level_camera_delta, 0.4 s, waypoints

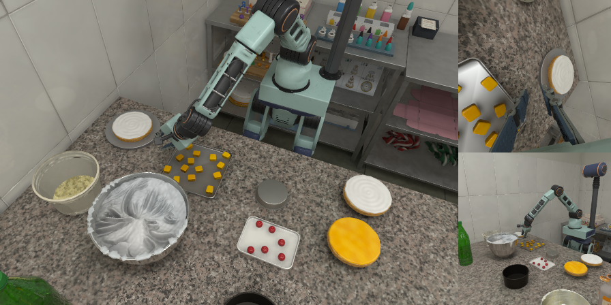R -205 839 759, -49 77 41, -63 -64 44, 33. Base. Camera 1784, 3 76 65, 100 -3 0

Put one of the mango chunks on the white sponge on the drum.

R552499457470489457500 B500500500
